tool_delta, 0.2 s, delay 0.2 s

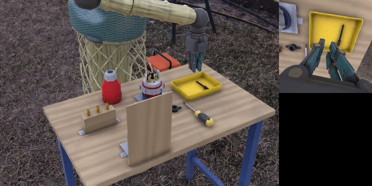R 241 768 1401, 1 100 -1, 94 0 34, 16. Base. Camera 913, -1 54 84, 100 2 0

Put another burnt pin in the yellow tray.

R550396491504467523500 B500500500
